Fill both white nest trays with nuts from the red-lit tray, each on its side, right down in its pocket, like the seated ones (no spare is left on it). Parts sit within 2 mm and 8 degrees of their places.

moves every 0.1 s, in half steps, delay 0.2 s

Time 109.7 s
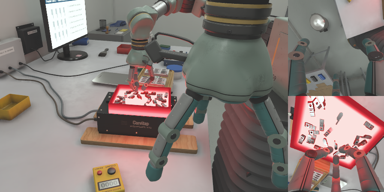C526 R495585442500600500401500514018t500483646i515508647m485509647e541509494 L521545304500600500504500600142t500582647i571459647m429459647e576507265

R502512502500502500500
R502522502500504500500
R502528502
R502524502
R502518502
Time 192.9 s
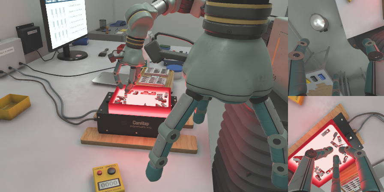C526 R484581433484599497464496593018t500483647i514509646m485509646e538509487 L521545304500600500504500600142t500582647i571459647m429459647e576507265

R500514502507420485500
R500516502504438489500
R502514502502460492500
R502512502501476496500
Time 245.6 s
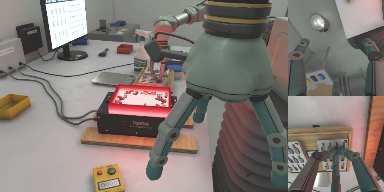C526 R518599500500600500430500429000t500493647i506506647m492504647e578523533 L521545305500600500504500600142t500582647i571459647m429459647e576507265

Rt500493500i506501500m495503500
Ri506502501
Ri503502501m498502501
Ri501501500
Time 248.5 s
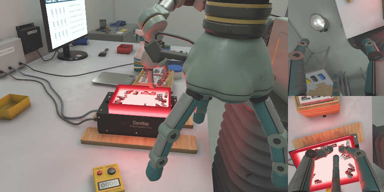C526 R510582446509597524565513425018t500483647i514508647m485508647e541501488 L521545304500600500505500600142t500582647i571459647m429459647e576507265

hold
hold
R501498504
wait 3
Ri501501500m499500500
R504498501t500486504i513507504m488507504
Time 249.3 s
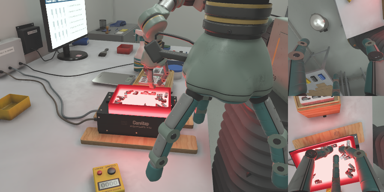C526 R510582447509597524565513425018t500483647i514508647m485508647e541501488 L521545304500600500504500600142t500582647i571459647m429459647e576507265

Rt500454504i540523504m460523504
Rt500430494i561535494m439536494
Rt500428479i561536484m438536484
Rt500453479i548528476m452528476
Rt500474483i527516482
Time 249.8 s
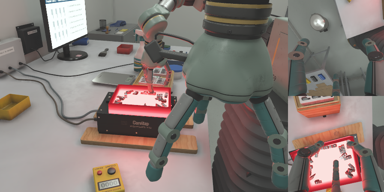C526 R510582446509597524565513425096t500441652i547527652m453527652e541501488 L521545304500600500504500600142t500582647i571459647m429459647e576507265

hold
Rt500492493
hold
hold
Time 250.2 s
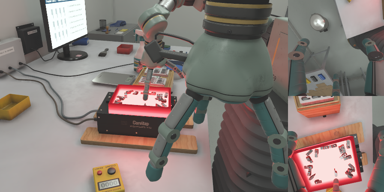C526 R510582446509597524565513425142t500396633i594555630m407554630e541501488 L521545304500600500504500600142t500582647i571459647m429459647e576507265

R502514500
R500528500
R500534500
R500528500
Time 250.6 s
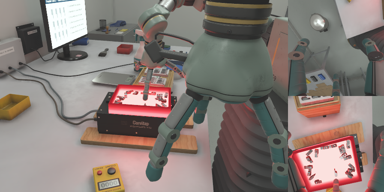C526 R510583446509597524565513425142t500391627i595555629m407554630e541502488 L521545304500600500504500600142t500582647i571459647m429459647e576507265

R502518500
R504512501
hold
Rm497502498
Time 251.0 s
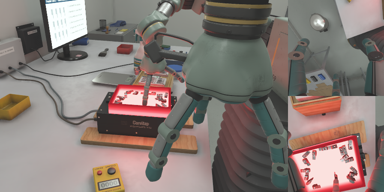C526 R510588446509597524565513425142t500391627i595555629m407554630e540505488 L521545304500600500504500600142t500582647i571459647m429459647e576507265

R503502505
R504502509m498501498
R508500520
R513498529
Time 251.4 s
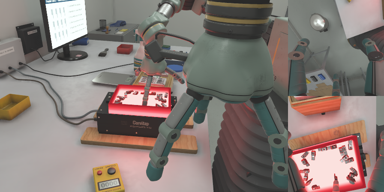C526 R510589446508597524564513425142t500391627i595555629m403556628e540506488 L521545304500600500504500600142t500582647i571459647m429459647e576507265

R511498529
hold
R504490509
R504480503m500500499
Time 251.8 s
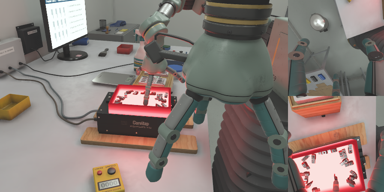C526 R511589449508597524565513425142t500391627i595555629m404555628e541506491 L521545304500600500504500600142t500582647i571459647m429459647e576507265

R502458500m500500499
R500436498500498500500m499501499
R501406496500488500500
R500388492500476500500
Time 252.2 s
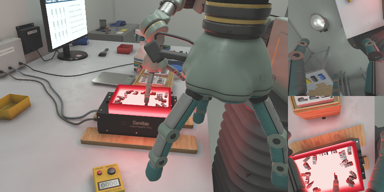C526 R512586450509597524565513425142t500391627i595555629m407554630e542504492 L521545304500600500505500600142t500582647i571459647m429459647e576507265

R496402477500446500500
R490440466500424500500
R490504466500424500500
R493556474500442500500
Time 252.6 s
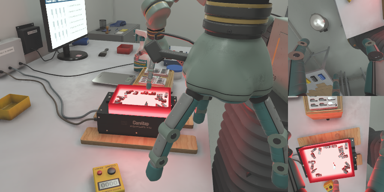C526 R511571449505597525573513433142t500391627i595555629m404555628e546494490 L521545304500600500504500600142t500582647i571459647m429459647e576507265

R496578487500464500500
R499572496
R502550498500492500500
R504530501
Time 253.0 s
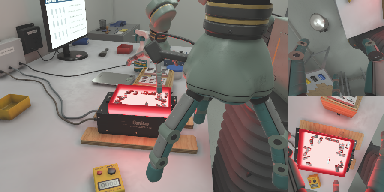C526 R509575444497597526592513464142t500391627i595555629m404555628e544496487 L521545304500600500504500600142t500582647i571459647m429459647e576507265

hold
hold
hold
hold
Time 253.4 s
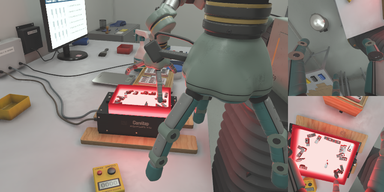C526 R509582443496597526594513467142t500391627i595555629m404555628e542499487 L521545304500600500505500600142t500582647i571459647m429459647e576507265

R504494503
R503492505
R503500505
R504512503
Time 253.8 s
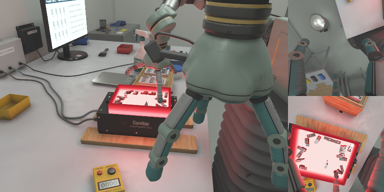C526 R509582443496597526594513467142t500391627i595555629m404555628e542500487 L521545304500600500504500600142t500582647i571459647m429459647e576507265

R504522503e493510495
R502522502
R502516502
R502510500
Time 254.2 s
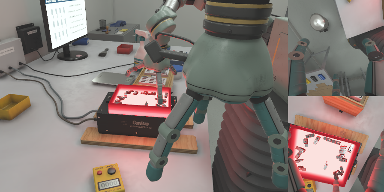C526 R509584444496597526594513467142t500391627i595555629m404555628e542500487 L521545304500600500504500600142t500582647i571459647m429459647e576507265

R504506501
R504502503
R503502505
R500502508
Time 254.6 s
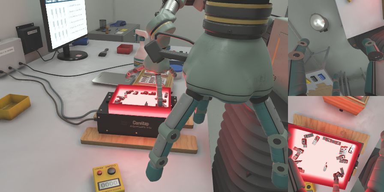C526 R509586444496597525594513467142t500391627i595555629m404556628e541501487 L521545304500600500504500600142t500582647i571459647m429459647e576507265

R499500516m501499501
R497500524m501499501
R498500530
R498500532
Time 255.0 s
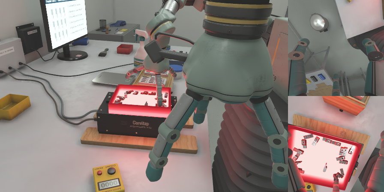C526 R509586445496597525594512467142t500391627i595555629m404556628e541501488 L521545304500600500504500600142t500582647i571459647m429459647e576507265

R499500524
R499500516
R501492506m501499501
R502480502
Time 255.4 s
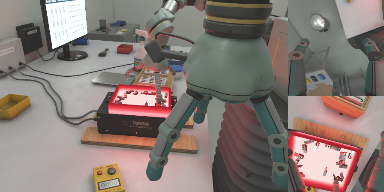C526 R508586449496597524594512467142t500391627i595555629m404555628e543502491 L521545304500600500505500600142t500582647i571459647m429459647e576507265

R500466492499494496500
R494456480494484487500
R486460458485468473500m499501500
R478470437477452461500
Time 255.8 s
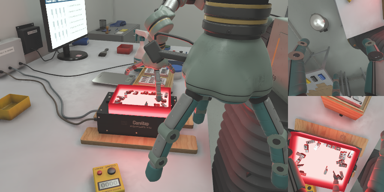C526 R508583448497597524594511468142t500391627i595555629m405555629e543500491 L521545304500600500504500600142t500582647i571459647m429459647e576507265

R474486426472444456500
R474500426470444457500
R480510437470454466500
R487516453474464475500
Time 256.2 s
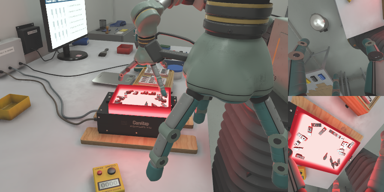C526 R505579438512598514599489493142t500391627i595555629m404556629e540500485 L521545304500600500504500600142t500582647i571459647m429459647e576507265

R494516470483476484500
R499512485
hold
hold
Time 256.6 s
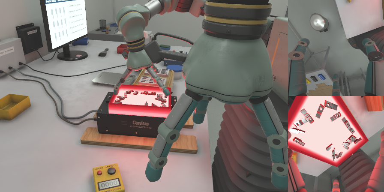C526 R502582430525597505596475515142t500391627i595555629m404555629e535506478 L521545304500600500505500600142t500582647i571459647m429459647e576507265

hold
R502498502500500500500
R502498502
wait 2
R504516503
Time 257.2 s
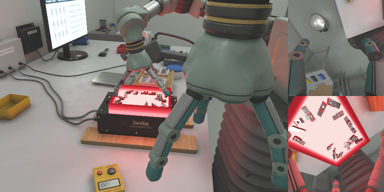C526 R502582430525597504595474516142t500391627i595555629m404555629e535508477 L521545304500600500504500600142t500582647i571459647m429459647e576507265

R504532503
R504538503
R504532503
R504520503
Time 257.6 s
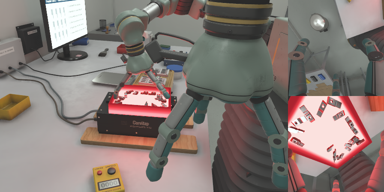C526 R502585430525597505595474516142t500391627i595555629m404555629e534509477 L521545304500600500504500600142t500582647i571459647m429459647e576507265

R504512503
R504506503
hold
R506502503
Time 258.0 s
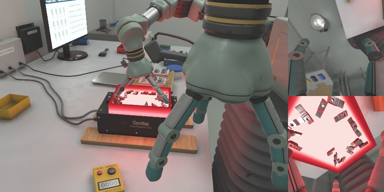C526 R502589430525597504595475516142t500391627i595555629m404555629e533512478 L521545304500600500505500600142t500582647i571459647m429459647e576507265

R509502504
R522500504
R535500507
R545500509
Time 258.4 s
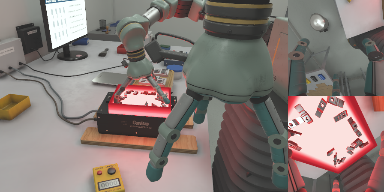C526 R503589430524597504596476516142t500390627i595555629m404555629e534512478 L521545304500600500504500600142t500582647i571459647m429459647e576507265

R547500511t500501501
R535500509
R521498506t500502501
R509492504
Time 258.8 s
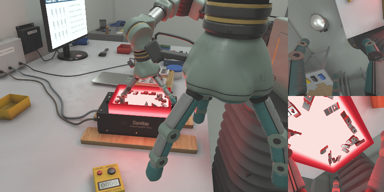C526 R509589431524597504596476516142t500390627i595555629m404555629e535511482 L521545304500600500505500600142t500582647i571459647m429459647e576507265

R506480503
R504464503
R501446504
R498420508503502505500t500499500
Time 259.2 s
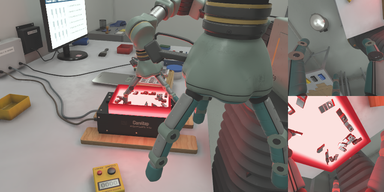C526 R510588431525597505595475516142t500392628i595555629m404555629e536510483 L521545304500600500505500600142t500582647i571459647m429459647e576507265

R493400515506506509500
R482388529514514523500t500499499
R470396547520520534500
R457446563525526548500
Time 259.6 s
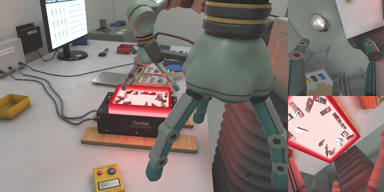C526 R509575433522597506596477514142t500391627i595555629m404555629e539503483 L521545304500600500504500600142t500582647i571459647m429459647e576507265

R452504570526530554500
R460554559522526545500
R472576541514518531500
R486574522507508518500
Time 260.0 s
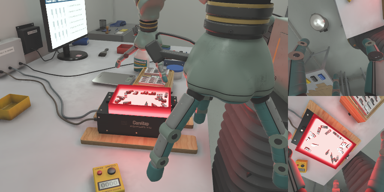C526 R502568443499598518600502498142t500392627i595555629m404555629e545493486 L521545304500600500504500600142t500582647i571459647m429459647e576507265

R494562511504504511500
R499540504
R504524503
R504512503
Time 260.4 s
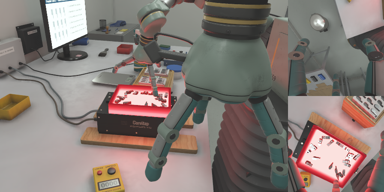C526 R498580447490597523599512492142t500392627i595555629m404555629e543498488 L521545304500600500505500600142t500582647i571459647m429459647e576507265

hold
hold
hold
hold
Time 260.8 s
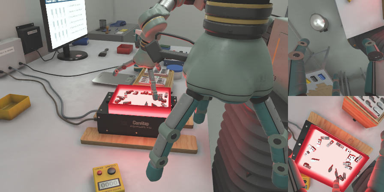C526 R498582447489596524599513492142t500392627i595555629m404555629e542500488 L521545304500600500504500600142t500582647i571459647m429459647e576507265

R504512503
R503526505
R503534505
R503530505
R504520503
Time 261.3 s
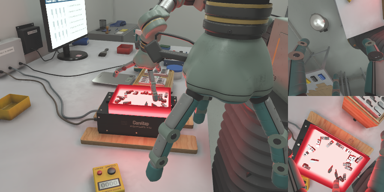C526 R498584447489596524599513492142t500392627i595555629m404555629e541501488 L521545304500600500504500600142t500582647i571459647m429459647e576507265

R502512502
Rm501500500
Rm501499500
R501502504
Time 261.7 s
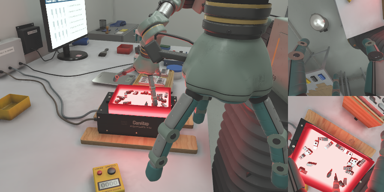C526 R498588447489597524599513492142t500392627i595555629m404556629e540504488 L521545304500600500505500600142t500582647i571459647m429459647e576507265

R498502508m502499500
R494500519m502499500
R490500533
R486502542502500500500
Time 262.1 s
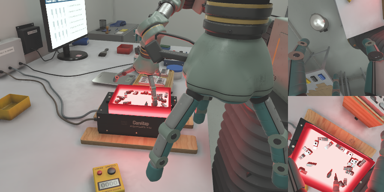C526 R498589447489597523599513492142t500392627i595555629m405555629e540504489 L521545304500600500504500600142t500582647i571459647m429459647e576507265

R483502546m496502496
R481502545
R481502543m494503495
R488502532m495503495
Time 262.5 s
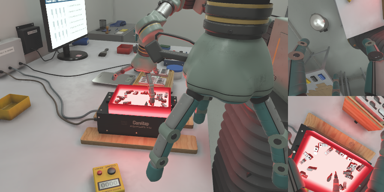C526 R496588452490597522599512492142t500392627i595555629m409553632e542505492 L521545304500600500504500600142t500582647i571459647m429459647e576507265

R494500519m495502495
R500490510
R501480504
R502464502m497502496
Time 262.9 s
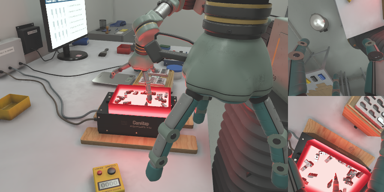C526 R494589457490597522599512492142t500392627i595555629m405555629e543506494 L521545304500600500505500600142t500582647i571459647m429459647e576507265

R502446498m498502498
R504422493500496500500
R505404483500492500500m499501499
R508394461500484500500e517436467
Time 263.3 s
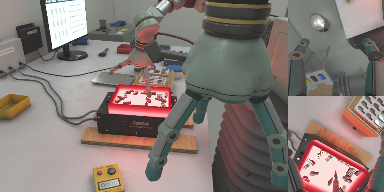C526 R493584458489597523599513492142t500392627i595555629m406554630e544503494 L521545304500600500505500600142t500582647i571459647m429459647e576507265

R512402439500476500500
R516450420500470500500
R515506411500466500500
R514554427500472500500
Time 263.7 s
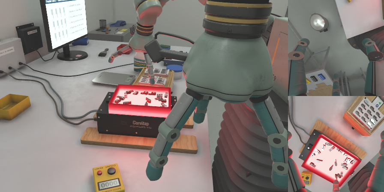C526 R494569452487597522599513500142t500392627i595555629m405555629e547493490 L521545304500600500504500600142t500582647i571459647m429459647e576507265

R510574451500480500500
R507574475
R504560489
R505540495
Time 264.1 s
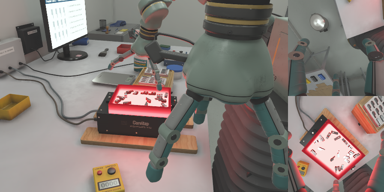C526 R496573440484597521598513516142t500392627i595555629m405555629e543495484 L521545304500600500504500600142t500582647i571459647m429459647e576507265

R504524499
hold
hold
hold
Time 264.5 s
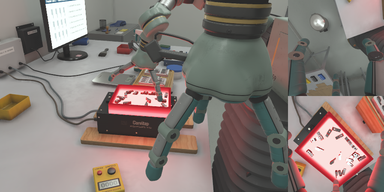C526 R496582438484597520598513518142t500392627i595555629m405555629e540499483 L521545304500600500505500600142t500582647i571459647m429459647e576507265

R502498502
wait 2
R502514502
R503528505
R503534505500498500500
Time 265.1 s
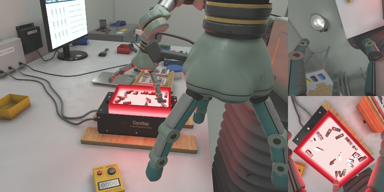C526 R496582438484597520598513518142t500392627i595555629m405555629e540500483 L521545304500600500504500600142t500582647i571459647m429459647e576507265

R501530504
R502520502
R504512503
hold
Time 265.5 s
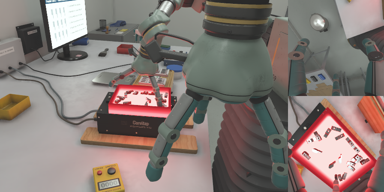C526 R496587438484597520597513518142t500392627i595555629m405555629e539503483 L521545304500600500504500600142t500582647i571459647m429459647e576507265

hold
R501502504
R496502507
R489502516
